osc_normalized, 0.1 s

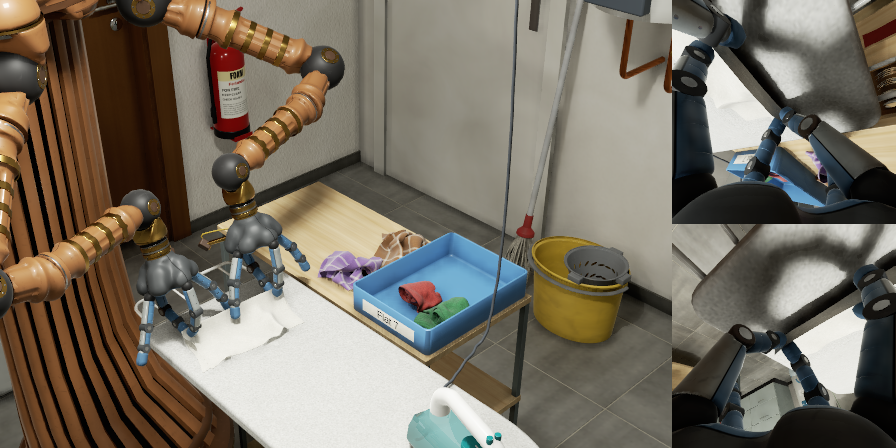R 387 -217 910, 34 -11 -93, 89 -29 36, 0, tips 0 -9 174, 116 0 177, 1 8 174, -128 0 172. L 491 -21 915, 34 -11 -94, -89 29 -35, 0, tips 0 5 181, 116 0 177, -3 -11 182, -115 0 177. Base. Camera 1269 -1575 2124, -32 80 -52, 93 36 -2

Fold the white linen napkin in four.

[-0.034, 0.022, -0.016, 0.000, -0.007, 0.000, 1.00, 0.000, 0.000, 0.000, 0.000, 0.000, 0.000, 0.000, 0.000, 0.000, 0.000, 0.000, 0.000, -0.035, 0.022, -0.015, 0.002, -0.006, 0.006, 1.00, 0.000, 0.000, 0.000, 0.000, 0.000, 0.000, 0.000, 0.000, 0.000, 0.000, 0.000, 0.000, 0.000, 0.000, 0.000]
